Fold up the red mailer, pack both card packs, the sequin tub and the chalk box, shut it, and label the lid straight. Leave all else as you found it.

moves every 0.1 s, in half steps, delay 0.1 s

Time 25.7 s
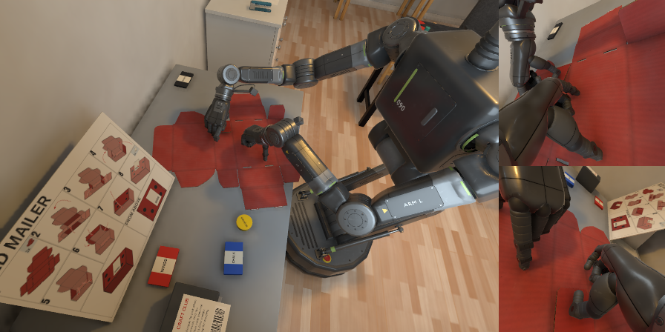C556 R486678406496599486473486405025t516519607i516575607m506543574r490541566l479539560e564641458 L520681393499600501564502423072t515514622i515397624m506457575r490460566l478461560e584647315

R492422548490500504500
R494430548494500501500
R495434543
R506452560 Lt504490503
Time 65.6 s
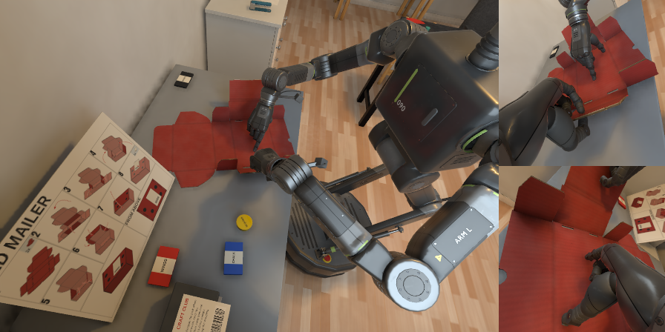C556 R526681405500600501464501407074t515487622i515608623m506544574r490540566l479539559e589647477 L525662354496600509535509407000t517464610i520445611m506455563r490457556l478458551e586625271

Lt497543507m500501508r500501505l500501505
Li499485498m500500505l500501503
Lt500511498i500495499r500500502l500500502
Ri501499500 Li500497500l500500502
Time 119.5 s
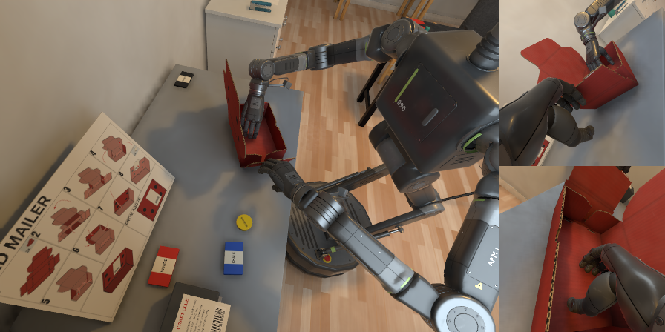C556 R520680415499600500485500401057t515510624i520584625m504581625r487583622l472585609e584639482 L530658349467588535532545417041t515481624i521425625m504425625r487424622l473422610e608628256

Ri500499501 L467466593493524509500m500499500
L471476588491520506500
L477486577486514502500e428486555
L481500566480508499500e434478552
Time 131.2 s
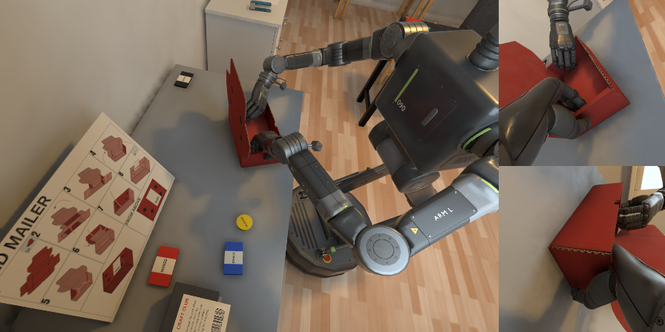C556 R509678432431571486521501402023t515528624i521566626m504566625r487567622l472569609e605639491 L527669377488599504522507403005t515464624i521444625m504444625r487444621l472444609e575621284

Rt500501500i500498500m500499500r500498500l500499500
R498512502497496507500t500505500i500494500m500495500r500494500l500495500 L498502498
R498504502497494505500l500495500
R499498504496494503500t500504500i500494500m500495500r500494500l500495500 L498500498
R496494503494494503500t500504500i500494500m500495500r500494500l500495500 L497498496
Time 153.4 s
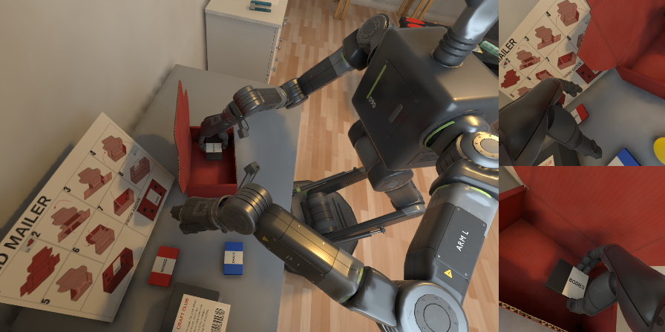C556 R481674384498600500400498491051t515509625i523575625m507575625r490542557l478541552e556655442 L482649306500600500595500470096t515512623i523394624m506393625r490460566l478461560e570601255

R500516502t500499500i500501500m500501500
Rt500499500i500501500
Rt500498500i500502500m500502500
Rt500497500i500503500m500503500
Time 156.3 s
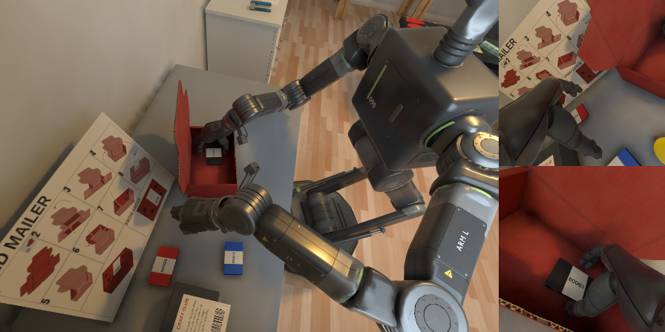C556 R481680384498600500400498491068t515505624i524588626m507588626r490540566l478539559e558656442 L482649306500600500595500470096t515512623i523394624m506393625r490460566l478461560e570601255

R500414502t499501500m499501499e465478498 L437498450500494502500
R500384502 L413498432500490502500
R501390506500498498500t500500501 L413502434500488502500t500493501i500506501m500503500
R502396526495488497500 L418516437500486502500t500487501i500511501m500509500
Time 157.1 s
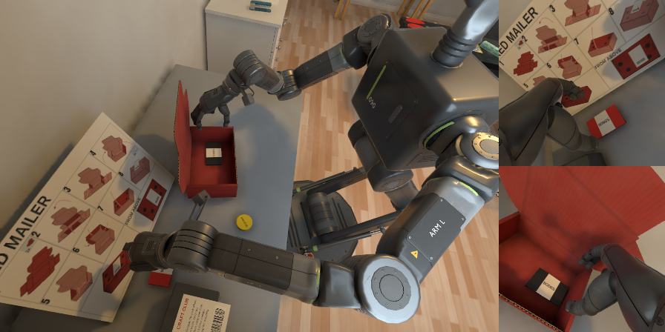C556 R482650392500600495402499479068t514505625i524588626m506589625r490540566l478539559e548648447 L457655287499600501598501482075t515498624i523409625m506406625r490460566l478461560e558604266

R505496586486464492500 L498566498498494502500t500494500m500501500l501500499
R504500584486466492500 L502536500t500491500i500504500m500504500r500500498l501500498
R505500586486466492500 L502516502t500501500i501501500m500502500r499500500l501500500
R506502590486466492500 Ll500500501
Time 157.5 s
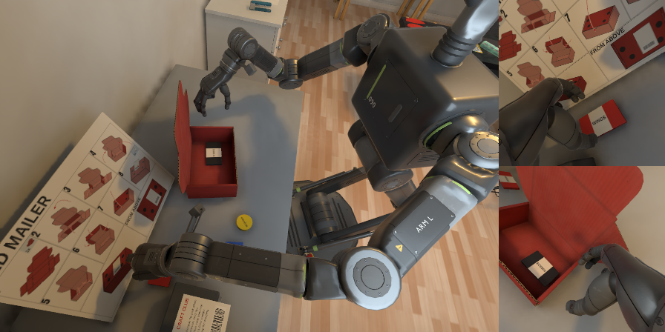C556 R483649411509599486411501454068t514505625i524588626m506589625r490540566l478539559e554646464 L456669286498600500599502487064t515490624i523413625m506410625r490460565l479461559e557610270

R506500592487468494500 Lt500505500r500500501l500500501
R504500583489474494500 Li500499500
R505500566493482495500
R505498538
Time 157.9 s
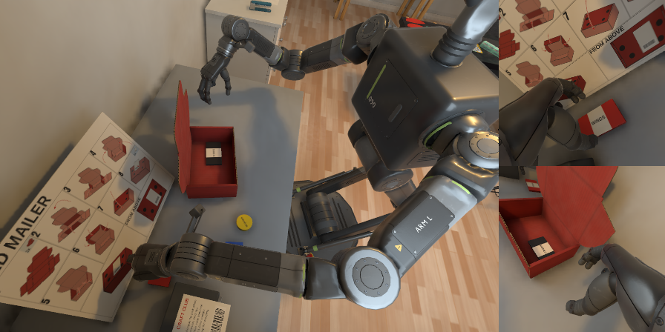C556 R484650426515597481421500438068t514505625i524588626m506589625r490540566l478539559e557643472 L456669286498600500599502487069t515495624i524412625m506411625r490460566l479461560e557610270

hold
R502498500500500500500
hold
hold
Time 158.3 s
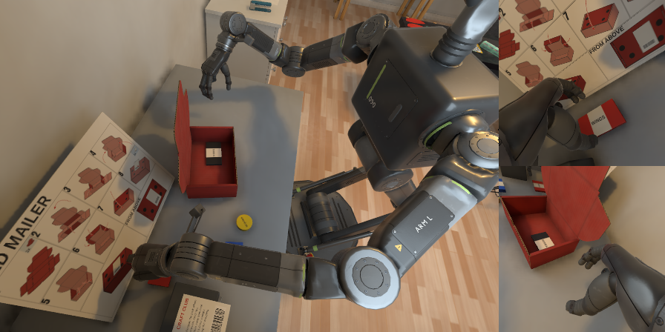C556 R484650430517597480424500435068t514505625i524588626m506589625r490540566l478539559e558642474 L456669286498600500599502487069t515495624i524411625m506411625r490460566l479461560e557610270

L505532503
L505562505
L505572505
L500546502
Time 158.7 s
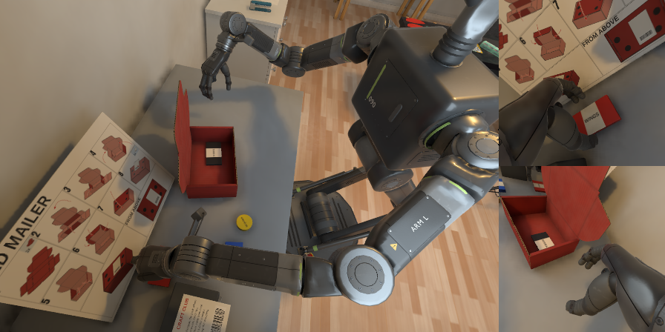C556 R484650430517597480424500435068t514505625i524588626m506589625r490540566l478539559e557642474 L456677287498600500599502487069t515495624i524411625m506411625r490460566l479461560e557612271

L502522500
hold
hold
Lt500494500i500505500m500505500
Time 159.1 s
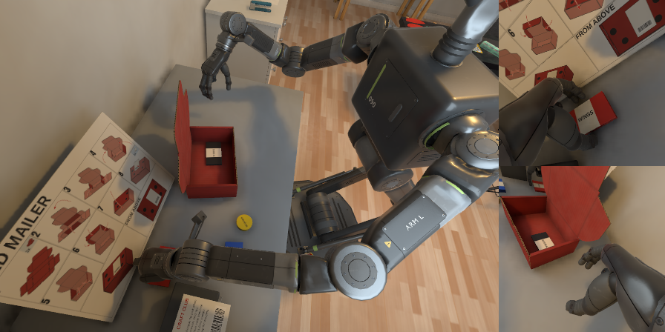C556 R484650430517597480424500435068t514505625i524588626m506589625r490540566l478539559e557642474 L456681287498600500599502487069t515495624i524411625m506411625r490460566l479461560e556615273

hold
Li500505500m500505500
Lt500494500i500505500m500505500
Li500505500m500505500
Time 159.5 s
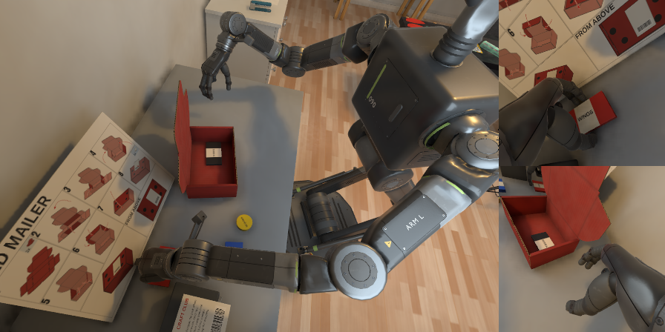C556 R484650430517597480424500435068t514505625i524588626m506589625r490540566l478539559e557642474 L456681287498600500599502487062t514494624i524417625m506416625r490460566l479461560e556615274

Lt501494500i500505500m500505500
Li500505500m500505500
Lt501494500i500505500m500505500
Lt500493500i500505500m500505500
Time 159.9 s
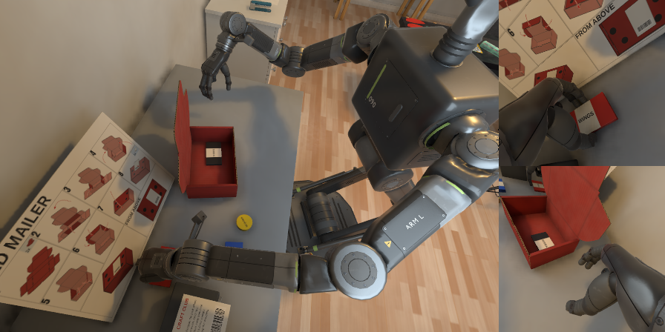C556 R484650430517597480424500435068t514505625i524588626m506589625r490540566l478539559e557642474 L456681287498600500599502487054t515492624i524423626m506423625r490460566l479461560e556615274

Lt500498500i500502500m500505500
Lt500494500m500501499r500500499
Lt501490500i499503499m500502499r500500497l500500497
hold
Lt501489500r500500497l501500497
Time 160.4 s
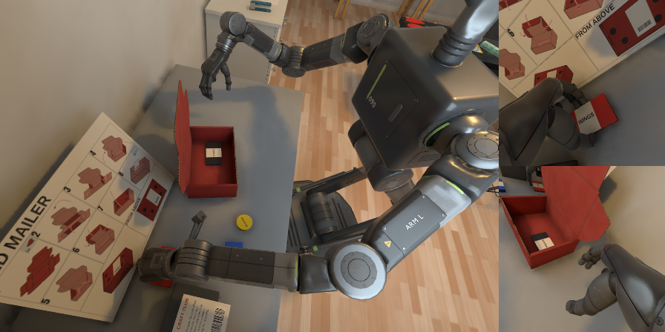C556 R484650430517597480424500435068t514505625i524588626m506589625r490540566l478539559e557642474 L456681287498600500599502487052t514492624i524425625m506425625r490460564l479461558e556615274

L502500500i500503500m500503500r500500497l501499498
L502498500r500500497l501499498
L502494500r500500497l500500498
L502486500l500500498
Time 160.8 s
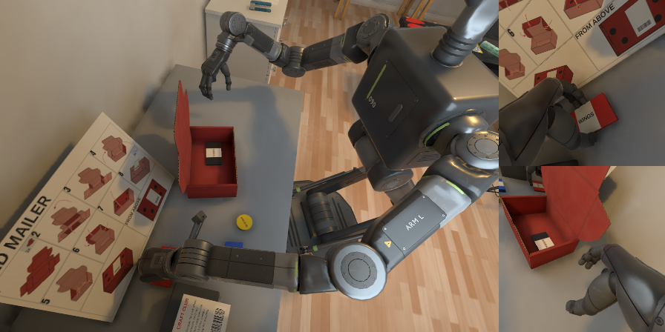C556 R484650430517597480424500435068t514505625i524588626m506589625r490540566l478539559e557642474 L456681287498600500599502487051t515491624i524425626m506425626r490460561l479460555e556615274

L502470500
L502448500i500505500m500504499r500499498l500499498
L502446500
hold
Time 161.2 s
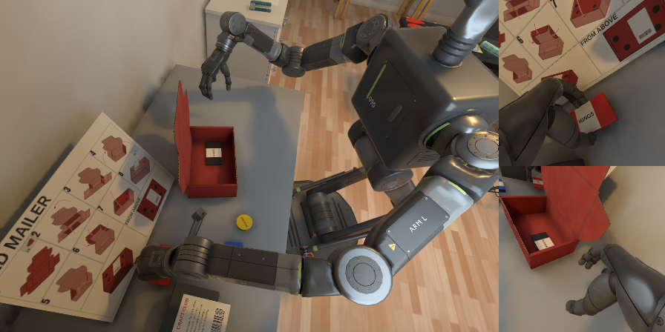C556 R484650430517597480424500435068t514505625i524588626m506589625r490540566l478539559e557642474 L456674287498600500599502487051t515491624i524425626m506424626r490460558l479459553e557613272

L504490499i499505499r499498499
hold
hold
L502452500e500474490
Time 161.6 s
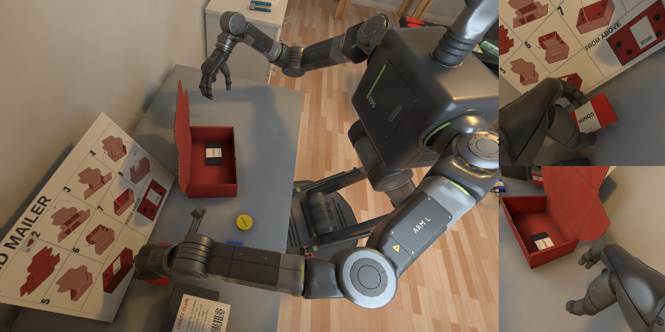C556 R484650430517597480424500435068t514505625i524588626m506589625r490540566l478539559e557642474 L456672287498600500599502487051t515491624i524425626m506425626r490458557l478459552e557612270

L504408501e502452477
L511376506
L527390516
L552416534
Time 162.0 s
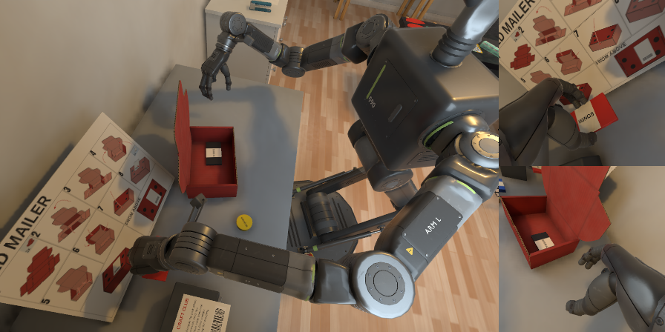C556 R484650430517597480424500435068t514505625i524588626m506589625r490540566l478539559e557642474 L457656287498600500599502487051t515491624i524425626m506425626r490458557l478459552e558605266

L580450549
L598480562
L601492568502498500500
L591502578502494498500e529500479
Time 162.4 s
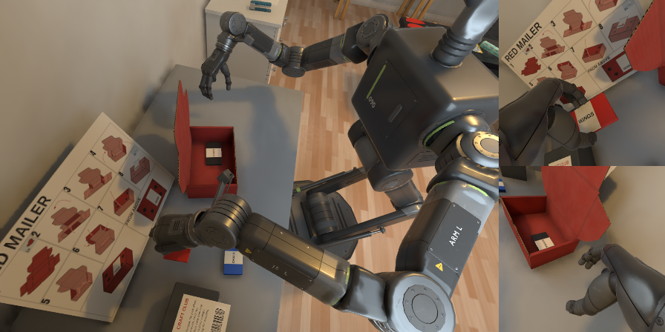C556 R484650430517597480424500435068t514505625i524588626m506589625r490540566l478539559e557642474 L472647297497600500599503487051t515491624i524425626m506425626r490458557l478459552e566600258

L576502588502490498500e504498497
L551502605500488498500
L526500615500488498500
L507498623500486500500
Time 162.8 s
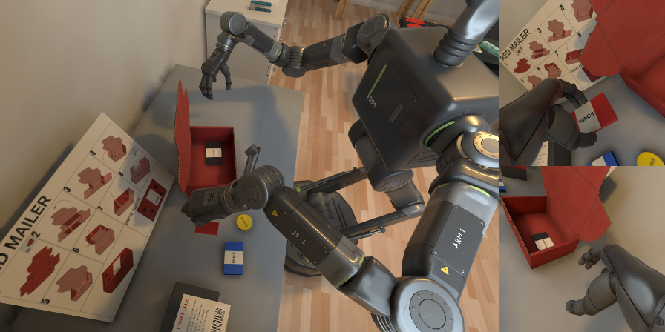C556 R484650430517597480424500435068t514505625i524588626m506589625r490540566l478539559e557642474 L485647314497600500600503494051t515491624i524425626m506425626r490458557l478459552e569601256

L499498622500486500500
L499498622500486500500e427508584
L498500620500488500500e430504589
L497512614500488500500e439510592
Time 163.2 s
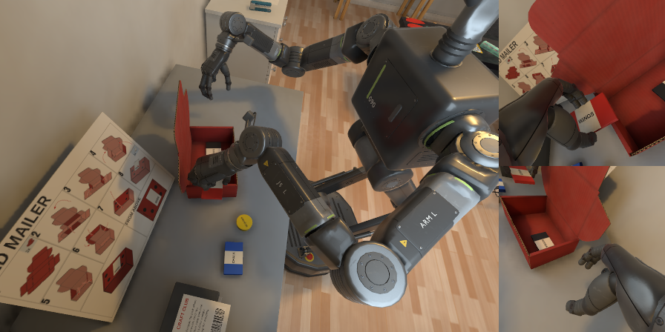C556 R484650430517597480424500435068t514505625i524588626m506589625r490540566l478539559e557642474 L485647338498600500600502503051t515491624i524425626m506425626r490458557l478459552e555604269

L498532604500490500500e451522590
L499564573e473538568
L501594540e493550544
L502612512e508558523
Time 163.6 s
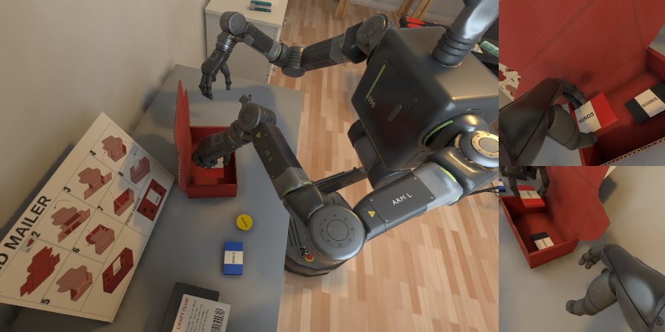C556 R484650431517597480424500435068t514505625i524588626m506589625r490540566l478539559e557642474 L484656356498600499600502509051t515491624i524425626m506425626r490458557l478459552e546607286

L502610502e513554516
L502594498e512546512
L502570500t500493500i500503499m500503499e510534510
L504540499t500498500i500501500m500501500
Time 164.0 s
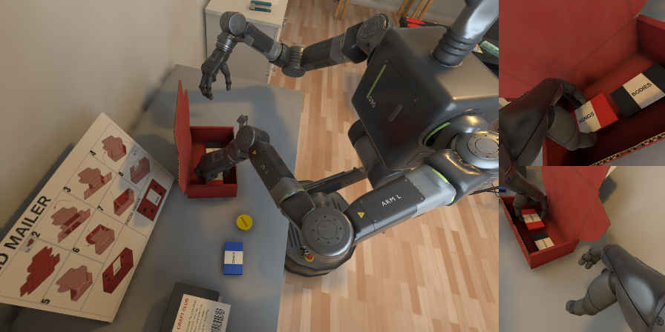C556 R484650430517597480424500435068t514505625i524588626m506589625r490540566l478539559e557642474 L484676357498600499600502508051t515491624i524425626m506425626r490458557l478459552e548617290

R502496500 Lt500501500i500499500m500499500
L502500498t500501500i500499500m500499500
L502498498500498500500t500502500i500498500m500498500
Lt500502500i500497500m500497500
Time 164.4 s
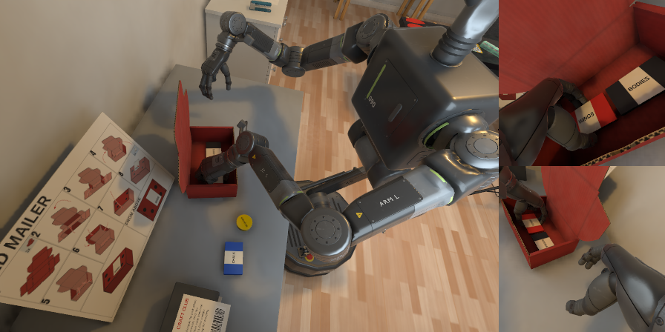C556 R484650431517597480424500435068t514505625i524588626m506589625r490540566l478539559e557642474 L484680357498600500600502509055t515493624i524423626m506423626r490458557l478459552e549620290

Lt500505500i500493500m500493500r500501501l500500501
Lt500506500i500488500m500489500r500500502
Lt500503500i500491500r501503504l500502505
Lt500499500r500501506
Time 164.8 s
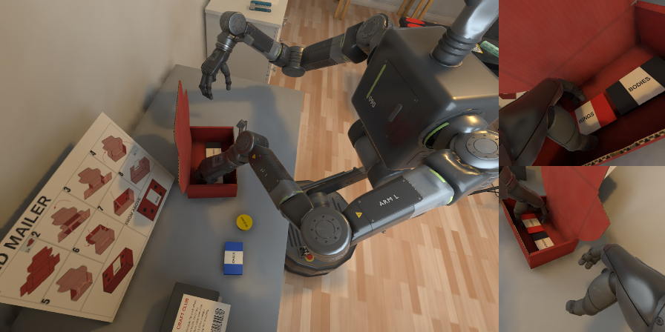C556 R484650431517597480424500435068t514505625i524588626m506589625r490540566l478539559e557642474 L484680357498600500600502509069t515498624i524413626m506414626r490458559l478459553e549620290

Ll500500503
Lr500499503l501500502
Lr500500502l501500502
hold
Lr500500501l500500501
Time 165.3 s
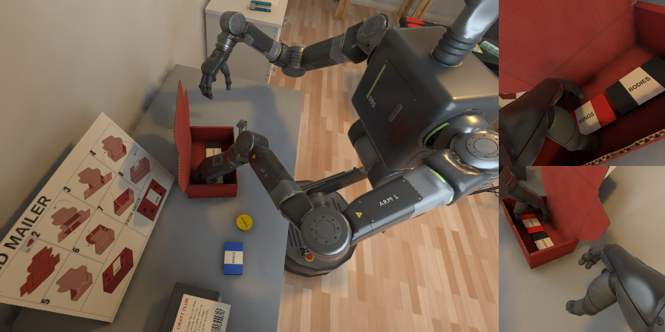C556 R484650431517597480424500435068t514505625i524588626m506589625r490540566l478539559e557642474 L484680357498600500600502509070t515496624i524411626m506411626r490460565l479461559e549620290

Lr500500501l500500501
L502474498
L502430498
L502390498e485448484
L502376498e483438487
L505380485t500499500i500499500m500501500e490440477
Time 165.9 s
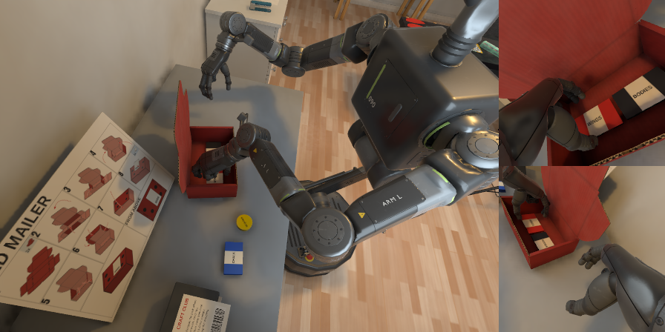C556 R484650431517597480424500435068t514505625i524588626m506589625r490540566l478539559e557642474 L484669357498600500600502509070t515496624i524411626m506411626r490460566l479461560e547615289

L514390463t501494500i500501500m500503499r500500498l500500499e503446461
L525422431t500498500i500501500m500501500r500501500l501500500e524460437
L530454405500502500500t500497500m500501500r500501500e544476415
L535484388500504500500t500501500i500501500r500500501e563490404
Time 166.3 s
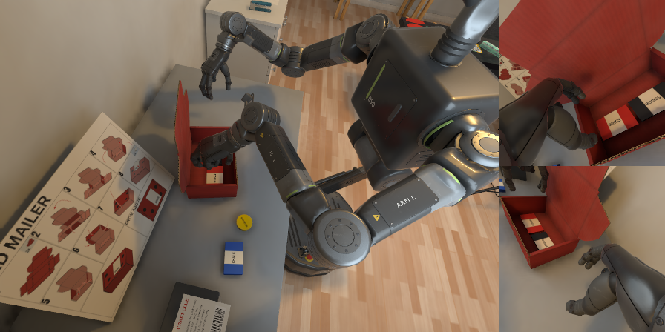C556 R484650431517597480424500435068t514505625i524588626m506589625r490540566l478539559e557642474 L486648351497600500600503509065t515492624i524412626m506413625r490460565l479461559e548605281

L538498382500506500500e575494404
L539500384e582492409
L539502384500504498500t500501500e587490416
L539504384502504498500e594492421
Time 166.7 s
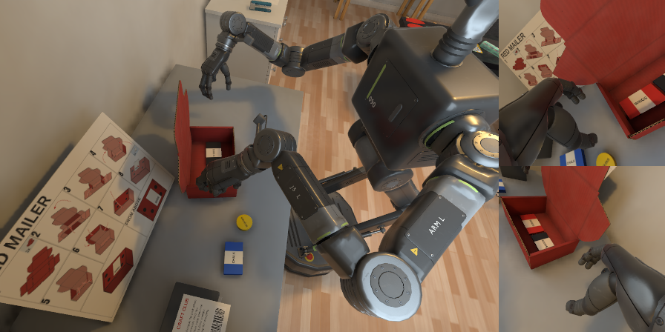C556 R484650430517597480424500435068t514505625i524588626m506589625r490540566l478539559e557642474 L493647329497600500600503506065t515493624i524412626m506413626r490460566l479461560e561603263

L537502384502506500500e599486428
L537510384500506500500e599486438
L535518388e595486449
L531546407500504500500
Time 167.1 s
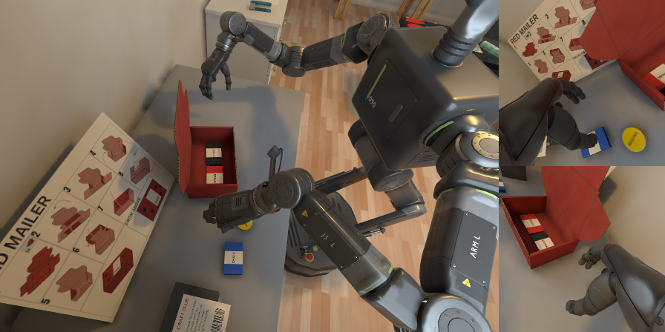C556 R484650430517597480424500435068t514505625i524588626m506589625r490540566l478539559e557642474 L500648307497600500600503503066t515493624i524413626m506413626r490460566l479461560e580600249

L522574437500504500500
L512590465
L506582487
L502558498m500499500
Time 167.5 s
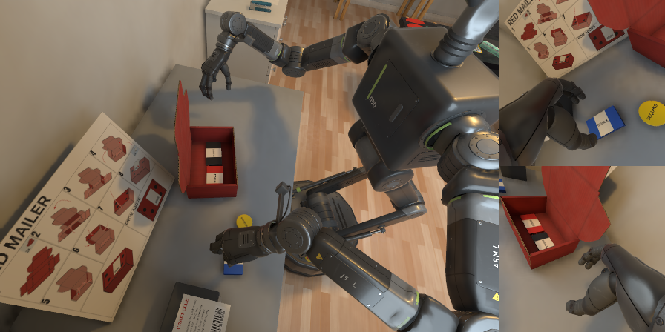C556 R484650430517597480424500435068t514505625i524588626m506589625r490540566l478539559e557642474 L504660293498600500600502500066t515493624i524413626m506413626r490460566l479461560e591602244

L500528502
hold
hold
hold
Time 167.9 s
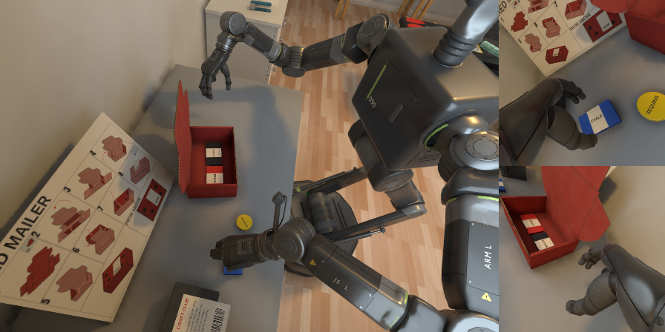C556 R484650430517597480424500435068t514505625i524588626m506589625r490540566l478539559e557642474 L504668292498600500600502500066t515493624i524413626m506412625r490460566l479461560e591605245

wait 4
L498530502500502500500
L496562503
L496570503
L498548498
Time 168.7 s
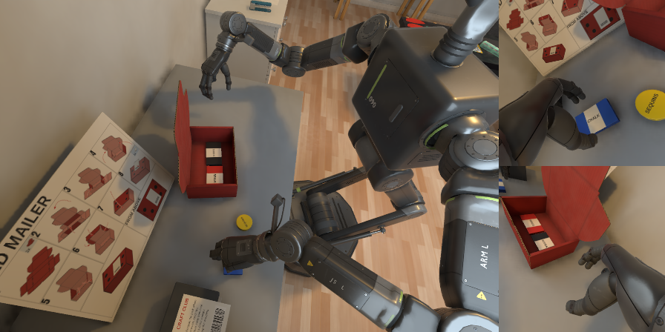C556 R484650430517597480424500435068t514505625i524588626m506589625r490540566l478539559e557642474 L504674293498600500600502499066t515494624i524413626m506412625r490460566l479461560e590608245

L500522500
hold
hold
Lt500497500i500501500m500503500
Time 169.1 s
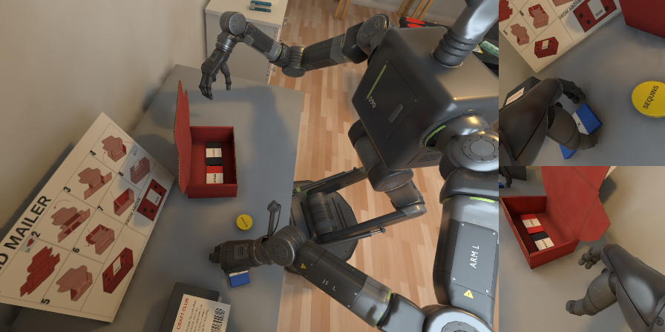C556 R484650430517597481424500435068t514505625i524588626m506589625r490540566l478539559e557642474 L503680293498600500600502499066t515494624i524413626m506412625r490460566l479461560e590611247

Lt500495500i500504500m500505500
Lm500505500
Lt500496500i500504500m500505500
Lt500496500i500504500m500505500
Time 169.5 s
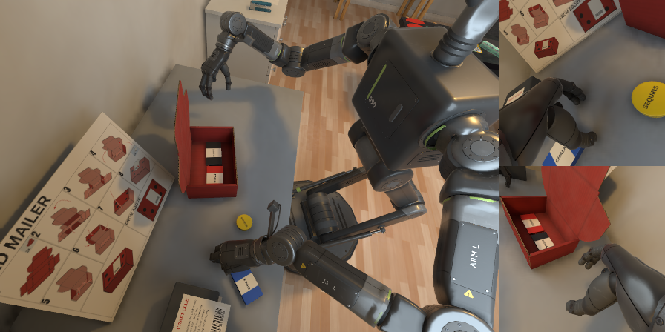C556 R484650430517597480424500435068t514505625i524588626m506589625r490540566l478539559e557642474 L503680293498600500600502499058t515489624i524416626m506417626r490460566l479461560e590611247

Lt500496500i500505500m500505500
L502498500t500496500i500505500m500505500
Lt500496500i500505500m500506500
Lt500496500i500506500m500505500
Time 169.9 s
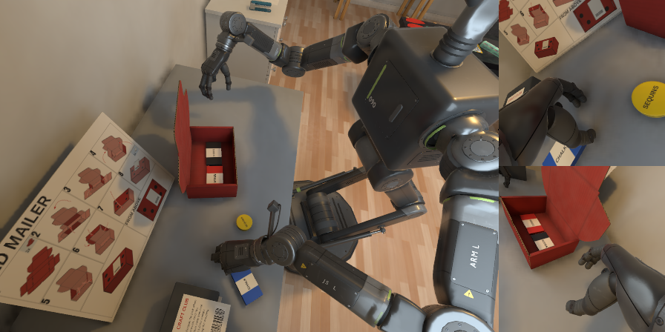C556 R484650430517597480424500435068t514505625i524588626m506589625r490540566l478539559e557642474 L503680293498600500600502500048t515485624i524421626m506423626r490460566l479461560e590611247

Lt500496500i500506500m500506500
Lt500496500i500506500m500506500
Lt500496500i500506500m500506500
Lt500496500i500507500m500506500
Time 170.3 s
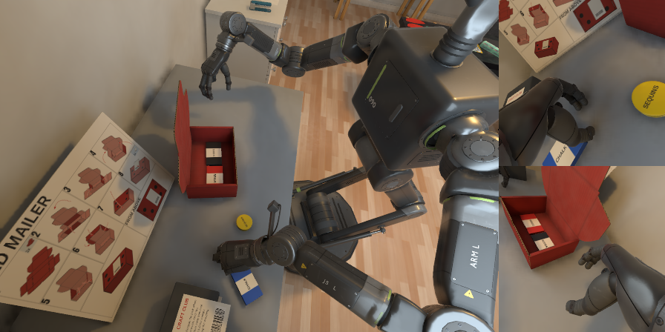C556 R484650430517597480424500435068t514505625i524588626m506589625r490540566l478539559e557642474 L503680293498600500600502499036t515481624i524428626m506430626r490460566l479461560e590611247

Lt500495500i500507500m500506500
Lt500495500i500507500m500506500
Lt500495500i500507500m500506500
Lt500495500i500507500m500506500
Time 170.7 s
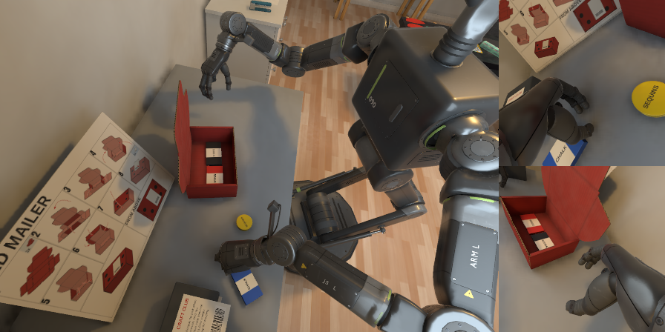C556 R484650430517597480424500435068t514505625i524588626m506589625r490540566l478539559e557642474 L503680293498600500600502500023t515475625i524437626m506438626r490460566l479461560e590611247

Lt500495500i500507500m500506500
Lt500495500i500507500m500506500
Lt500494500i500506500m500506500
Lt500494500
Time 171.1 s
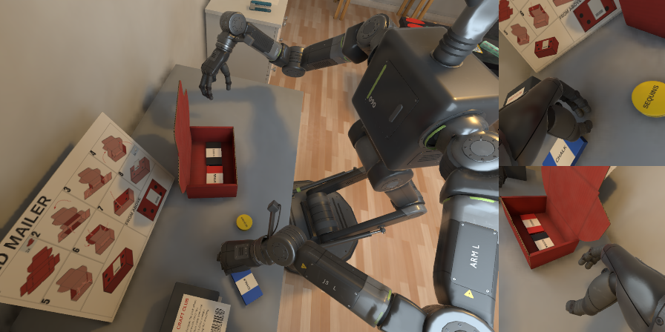C556 R484650430517597480424500435068t514505625i524588626m506589625r490540566l478539559e557642474 L503680293498600500600502500009t515469625i524445626m506445626r490460566l479461560e590611247

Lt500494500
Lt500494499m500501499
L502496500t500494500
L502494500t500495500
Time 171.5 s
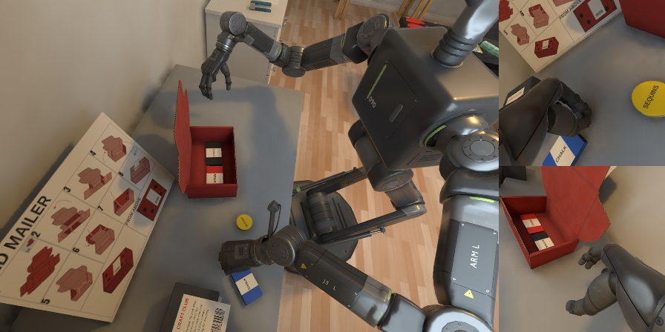C556 R484650430517597480424500435068t514505625i524588626m506589625r490540566l478539559e557642474 L503680293498600500600502499000t515462624i524449626m506449626r490460566l479461560e590611247

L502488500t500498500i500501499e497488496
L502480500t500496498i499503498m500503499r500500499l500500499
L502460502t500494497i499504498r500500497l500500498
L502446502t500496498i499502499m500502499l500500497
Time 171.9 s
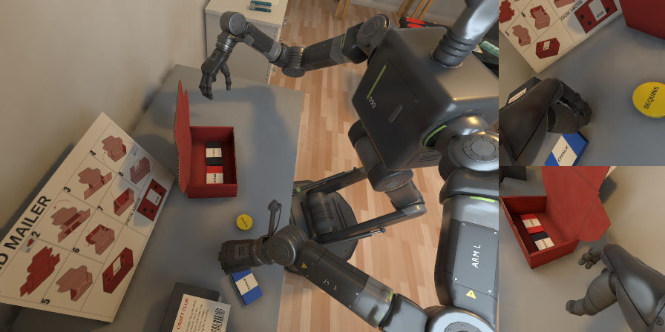C556 R484650430517597480424500435068t514505625i524588626m506589625r490540566l478539559e557642474 L503679292498600500600502500000t515459624i524450625m506449625r490460566l479461559e590609246

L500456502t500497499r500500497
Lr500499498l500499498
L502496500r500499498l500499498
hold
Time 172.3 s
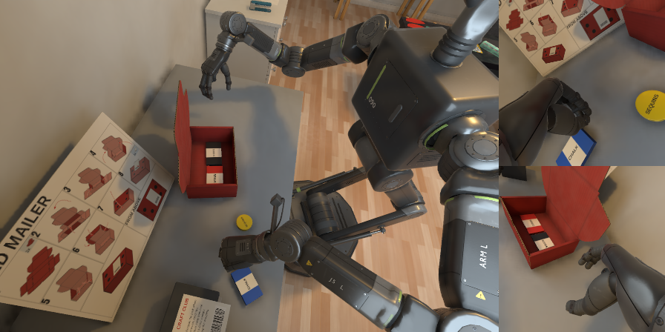C556 R484650430517597480424500435068t514505625i524588626m506589625r490540566l478539559e557642474 L503671293498600500600502499000t515459624i524450625m506450625r490460562l479461556e590606245

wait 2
L513500482500486500500
L526502463500470500500t500505500i501494501m500493501r500500501l500500501
L533504454500460500500t500520502i503479503m501483502r500500502l500500502
L528504463500458500500t500525501i501474501m500473501
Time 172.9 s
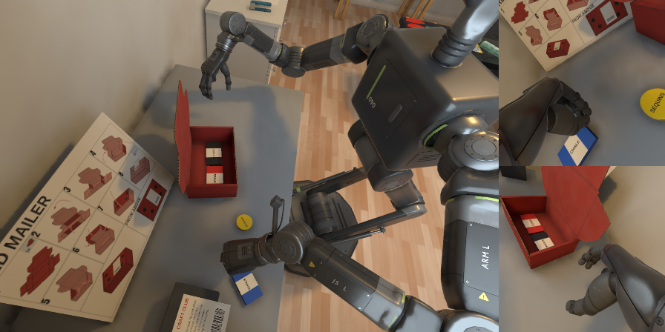C556 R484650430517597480424500435068t514505625i524588626m506589625r490540566l478539559e557642474 L505672289498600500600502508000t515460624i524449625m506449625r490459561l479460555e593606244

L524504465500456500500t500524500i500475500m499480500r500500502l500500502
L524504465500458500500i498486498m499483499r500500502l500500502
L529504458500466500500t500507499i499493499
L531504458500476500500t500495499i499505499m500503499r500500502
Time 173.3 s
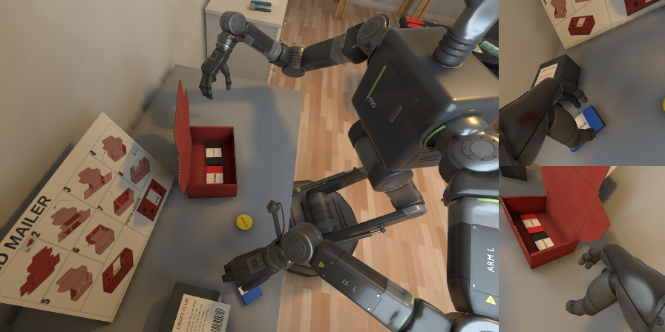C556 R484650430517597480424500435068t514505625i524588626m506589625r490540566l478539559e557642474 L510673282498600500593502536051t515487625i525420626m506422626r490459564l478460558e596607243

L523502470498486500500t500499500i500501500m500501500l500501501
Lt500504500i500496500m500496500
Li500493500l501501501
hold
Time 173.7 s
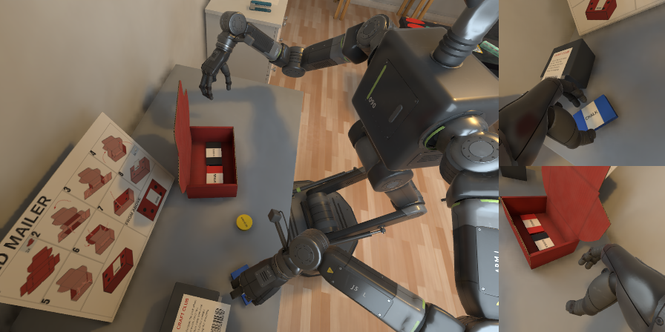C556 R484650430517597480424500435068t514505625i524588626m506589625r490540566l478539559e557642474 L514674276497600499588503547053t515487624i524419626m506419626r490459566l478461559e600606242

Lt500502500
hold
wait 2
L498510498500498500500
L493524497500496500500
